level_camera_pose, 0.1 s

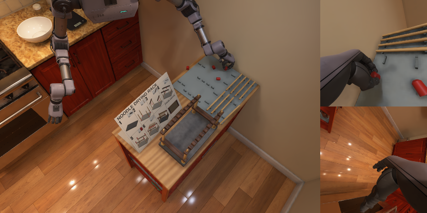R -665 1158 633, -55 79 26, 17 41 -90, 96, tips 15 -12 123, 26 105 124, 5 106 125, -16 106 122, -40 102 103. L 497 1153 1017, 0 100 0, -100 0 -3, 13, tips 15 -33 124, 22 -60 125, 5 -61 125, -11 -40 62, -27 -38 55. Base. Camera 1204, 0 86 51, 100 0 0
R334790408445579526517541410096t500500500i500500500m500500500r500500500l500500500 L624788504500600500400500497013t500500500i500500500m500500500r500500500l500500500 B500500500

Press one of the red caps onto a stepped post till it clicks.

R334789408445579525517541410096 L622784500500600500400500497000t502480493i499511496m500513494r500500498l500500498
